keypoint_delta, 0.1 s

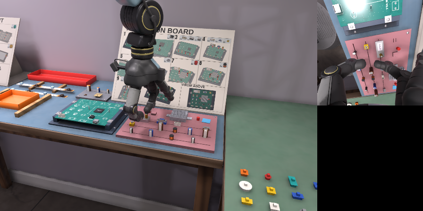R -38 338 635, 1 100 2, 47 -2 88, 19, tips 0 -23 158, 30 124 157, 0 20 160, -30 125 157. Camera 379, 1 43 90, 100 -2 0

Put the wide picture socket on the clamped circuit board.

R555501496494501510518499490t500500500i500500500m500500500r500500500
